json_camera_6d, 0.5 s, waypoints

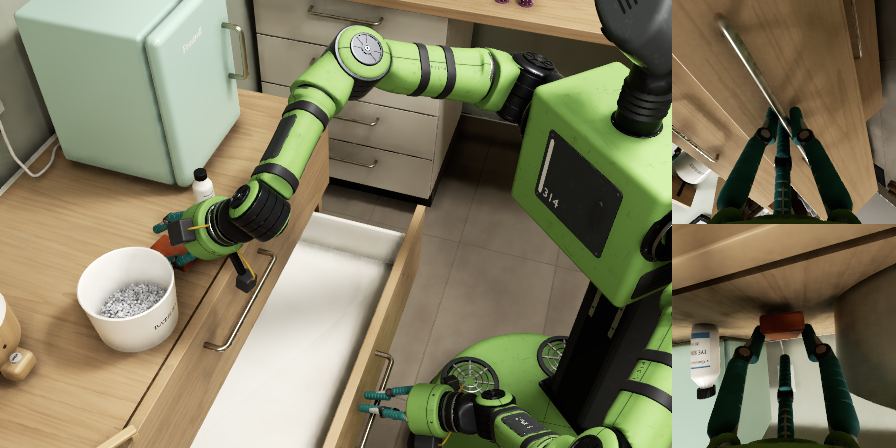R -251 30 1113, -66 21 72, -18 89 -42, 47. L 59 309 1244, -81 7 58, 44 72 53, 16. Camera 1740, -1 -69 -72
{"right": {"position": [-0.251, 0.030, 1.113], "rotation": [0.728, 0.405, 0.554, -0.178, 0.891, -0.418], "gripper": 0.047}, "left": {"position": [0.059, 0.309, 1.244], "rotation": [0.381, -0.690, 0.616, 0.442, 0.721, 0.534], "gripper": 0.016}}

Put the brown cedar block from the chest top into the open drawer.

{"right": {"position": [-0.143, 0.011, 1.107], "rotation": [0.730, 0.521, 0.442, -0.381, 0.848, -0.369], "gripper": 0.037}, "left": {"position": [0.063, 0.312, 1.243], "rotation": [0.383, -0.691, 0.613, 0.449, 0.719, 0.530], "gripper": 0.000}}
